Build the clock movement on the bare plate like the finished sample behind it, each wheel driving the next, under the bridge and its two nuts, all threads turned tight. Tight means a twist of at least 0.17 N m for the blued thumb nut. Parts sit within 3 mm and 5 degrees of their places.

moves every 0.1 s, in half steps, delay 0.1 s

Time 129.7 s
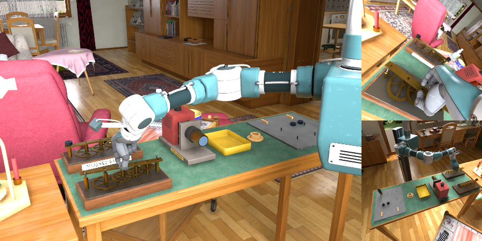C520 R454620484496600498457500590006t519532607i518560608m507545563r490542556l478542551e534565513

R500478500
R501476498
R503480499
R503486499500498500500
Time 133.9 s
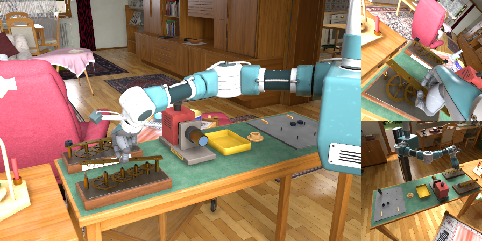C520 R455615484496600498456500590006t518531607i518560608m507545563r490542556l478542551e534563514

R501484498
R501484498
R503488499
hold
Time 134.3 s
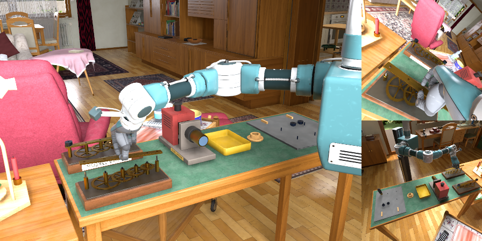C520 R455612484496600498456500590006t516532607i518560608m507545563r490542556l478542551e534562514

R503496499
hold
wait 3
R501500498
hold
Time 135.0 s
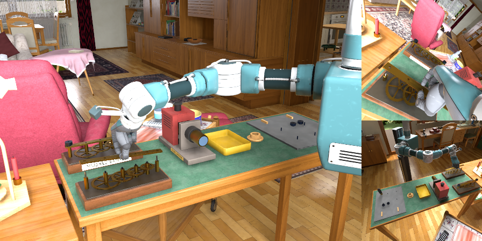C520 R455612484496600498456500590006t516532607i518560608m507545563r490542556l478542551e534562514

R501502498501498498500
hold
R501502498501498498500
hold
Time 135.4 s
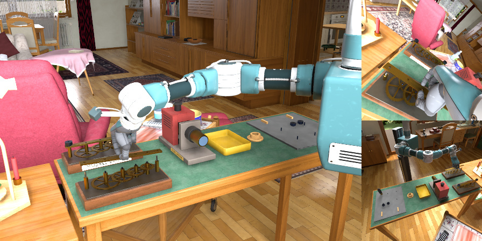C520 R455613484497600498455500589006t516532607i518560608m507545563r490542556l478542551e534562514

R501500498501498498500
R501500498
R501500498501498498500
R501502498
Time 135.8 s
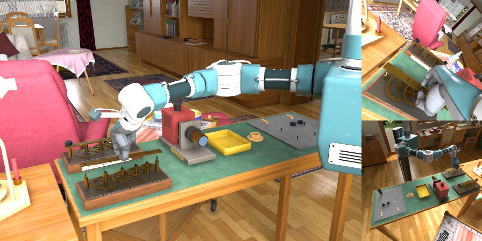C520 R454613484498600499454501589006t516532607i518560608m507545563r490542556l478542551e534562513

R501500498503498499500
R501500498
R501500498501498498500
R501506498
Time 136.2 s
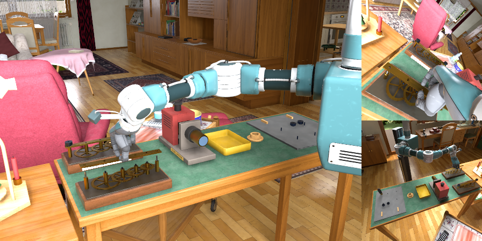C520 R454614484499600500453500588006t516532607i518560608m507545563r490542556l478542551e534562513

R501510498500498500500e498500496
R501508498t500510494i502489495
hold
hold
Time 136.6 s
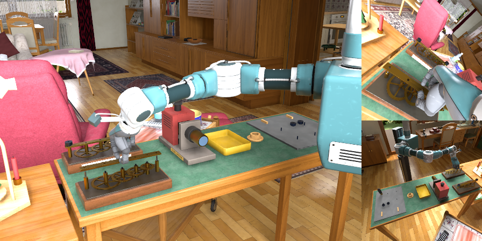C520 R454616484499600500452500588006t516532607i518560609m507545563r490542556l478542551e534562513

hold
hold
R502498501
R502498501501502498500
hold
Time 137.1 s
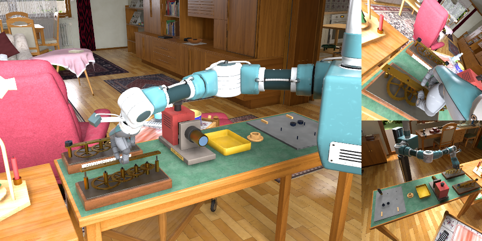C520 R454615484499600500452500588006t516532607i518560609m507545563r490542556l478542551e534562513

hold
R503500499
R503502499
R503506499t502510494i502489493
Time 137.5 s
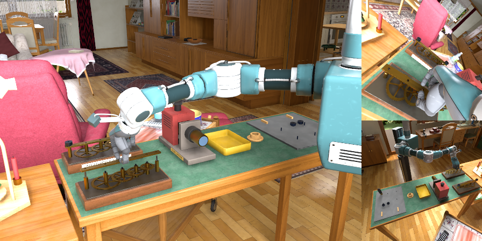C520 R454616484500600500453500588006t516532607i518560609m507545563r490542556l478542551e533562512

R501506498
R502506497
R502506497
R503508499
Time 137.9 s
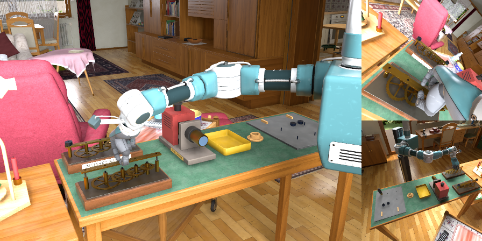C520 R454617484500600500453500588006t516532607i518560609m507545563r490542556l478542551e533563512

R503510499
R503508499
R503508499
R503508499
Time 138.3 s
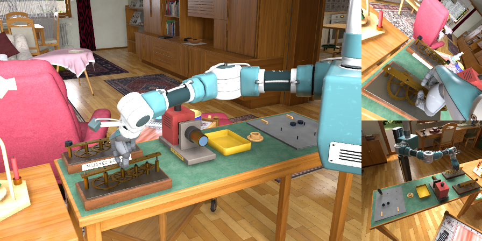C520 R454619484500600500453500588006t517532607i518560608m507545563r490542556l478542551e533564512

R503498499
hold
hold
hold
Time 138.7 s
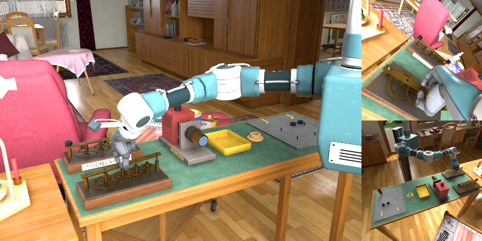C520 R454619484500600500453500588006t517532607i518560608m507545563r490542556l478542551e533564512

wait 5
R501500498500502500500
hold
hold
R503500499500498500500
